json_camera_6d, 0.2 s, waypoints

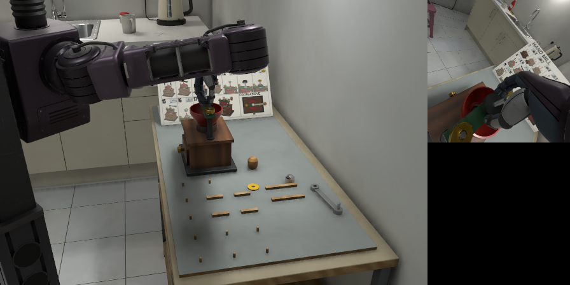R -23 -130 1205, 1 89 45, -53 -38 76, 41, tips 13 12 105, 20 65 105, 5 65 105, -8 34 55, -18 33 50. Base. Camera 656, 0 -89 -46
{"arm": {"position": [-0.023, -0.130, 1.205], "rotation": [-0.850, 0.245, -0.466, -0.526, -0.382, 0.760], "gripper": 0.041, "thumb": [0.013, 0.012, 0.105], "index": [0.020, 0.065, 0.105], "middle": [0.005, 0.065, 0.105], "ring": [-0.008, 0.034, 0.055], "little": [-0.018, 0.033, 0.050]}, "base": [0.000, 0.000, 0.000]}

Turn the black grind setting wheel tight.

{"arm": {"position": [-0.024, -0.130, 1.205], "rotation": [-0.622, 0.361, -0.695, -0.783, -0.284, 0.554], "gripper": 0.033, "thumb": [0.013, 0.014, 0.105], "index": [0.020, 0.061, 0.105], "middle": [0.005, 0.059, 0.105], "ring": [-0.008, 0.034, 0.055], "little": [-0.017, 0.033, 0.050]}, "base": [0.000, 0.000, 0.000]}
